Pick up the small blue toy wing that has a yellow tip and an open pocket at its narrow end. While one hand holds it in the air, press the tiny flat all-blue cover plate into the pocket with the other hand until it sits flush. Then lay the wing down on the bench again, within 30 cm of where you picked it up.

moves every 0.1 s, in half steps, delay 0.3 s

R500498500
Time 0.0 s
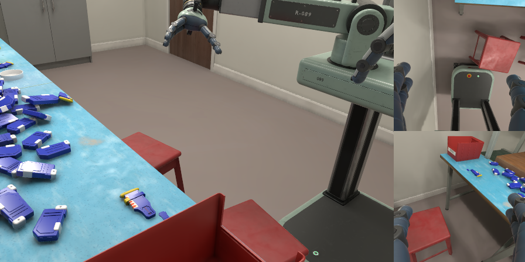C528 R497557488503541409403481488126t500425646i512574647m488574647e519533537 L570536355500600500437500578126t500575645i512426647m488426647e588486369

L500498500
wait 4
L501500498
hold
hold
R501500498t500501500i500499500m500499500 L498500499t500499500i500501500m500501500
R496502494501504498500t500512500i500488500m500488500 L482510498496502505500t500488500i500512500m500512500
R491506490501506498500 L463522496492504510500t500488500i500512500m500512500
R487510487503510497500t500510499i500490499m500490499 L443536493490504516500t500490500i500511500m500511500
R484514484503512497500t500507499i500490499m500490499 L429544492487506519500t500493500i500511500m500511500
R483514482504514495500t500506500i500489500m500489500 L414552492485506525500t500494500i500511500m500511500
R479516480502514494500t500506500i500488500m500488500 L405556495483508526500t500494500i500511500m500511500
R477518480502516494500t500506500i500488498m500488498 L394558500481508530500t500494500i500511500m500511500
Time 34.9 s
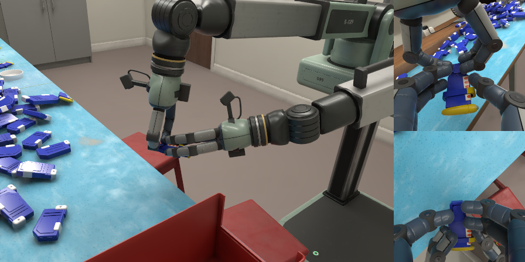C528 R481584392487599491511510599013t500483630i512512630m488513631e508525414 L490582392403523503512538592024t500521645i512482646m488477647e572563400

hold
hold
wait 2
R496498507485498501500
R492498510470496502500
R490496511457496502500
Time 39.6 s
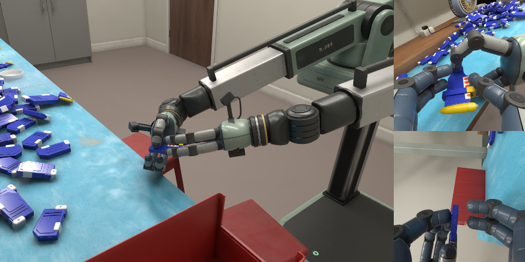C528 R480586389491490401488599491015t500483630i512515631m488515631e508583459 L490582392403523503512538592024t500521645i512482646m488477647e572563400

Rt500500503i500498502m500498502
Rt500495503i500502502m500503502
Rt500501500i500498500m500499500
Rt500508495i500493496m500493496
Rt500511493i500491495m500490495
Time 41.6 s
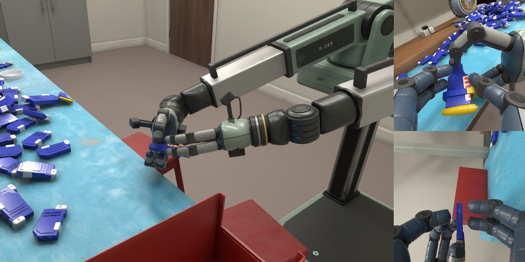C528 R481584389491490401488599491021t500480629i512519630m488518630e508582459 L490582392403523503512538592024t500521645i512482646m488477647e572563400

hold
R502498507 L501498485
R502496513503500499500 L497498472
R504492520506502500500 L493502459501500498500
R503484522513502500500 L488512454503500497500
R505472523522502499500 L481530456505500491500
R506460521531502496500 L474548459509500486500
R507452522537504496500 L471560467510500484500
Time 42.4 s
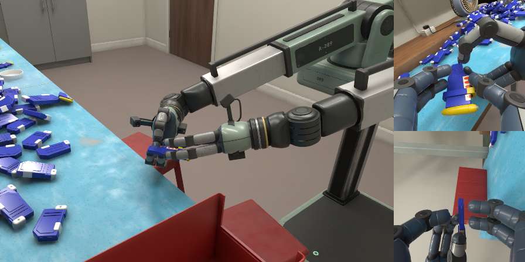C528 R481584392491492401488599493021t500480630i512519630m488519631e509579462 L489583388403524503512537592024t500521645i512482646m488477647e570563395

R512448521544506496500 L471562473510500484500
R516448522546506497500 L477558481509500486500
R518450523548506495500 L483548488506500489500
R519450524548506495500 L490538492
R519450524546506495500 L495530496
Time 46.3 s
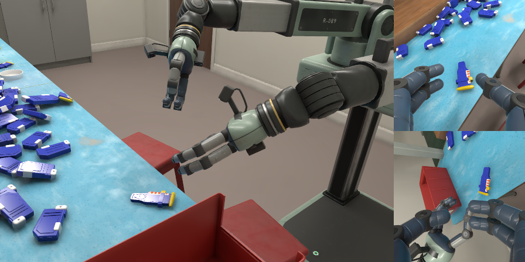C528 R488564403485556418496582557021t500480630i512519630m488519631e519532463 L497581378416554505522526594043t500531646i512471647m488470646e570546387

hold
hold
hold
hold
hold
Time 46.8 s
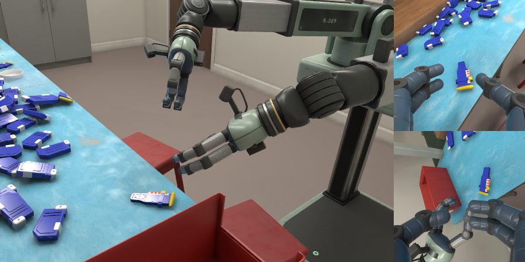C528 R488564403485556418496582557021t500480630i512519630m488519631e519532463 L497581378416554505522526594043t500531646i512471647m488470646e570546387

done
